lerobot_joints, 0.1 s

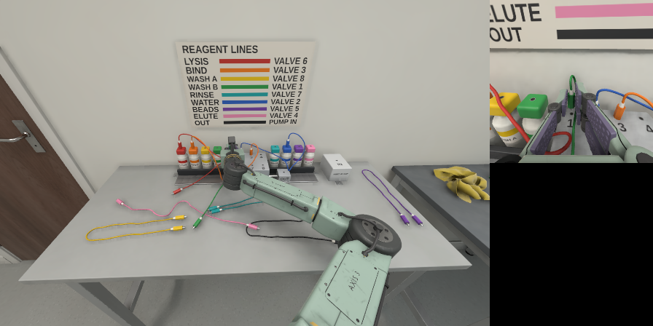R joints 47 82 -88 115 8 -57 -102, 900 134 971, 96 21 -17, 22 -98 -1, 12. Torso joints 618. Base. Head 6 36. Camera 243 9 1364, 81 8 -58, 10 -100 0
{"j1.pos": 47.1, "j2.pos": 81.7, "j3.pos": -88.2, "j4.pos": 115.0, "j5.pos": 8.4, "j6.pos": -56.8, "j7.pos": -102.4, "grip.pos": 10, "t1.pos": 618.1, "forward.pos": 0.0, "left.pos": 0.0, "turn_left.pos": 0.0, "pan.pos": 5.7, "tilt.pos": 35.6}

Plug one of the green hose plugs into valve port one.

{"j1.pos": 47.2, "j2.pos": 81.1, "j3.pos": -89.0, "j4.pos": 115.0, "j5.pos": 7.3, "j6.pos": -56.7, "j7.pos": -102.4, "grip.pos": 0, "t1.pos": 618.1, "forward.pos": 0.0, "left.pos": 0.0, "turn_left.pos": 0.0, "pan.pos": 5.7, "tilt.pos": 35.7}
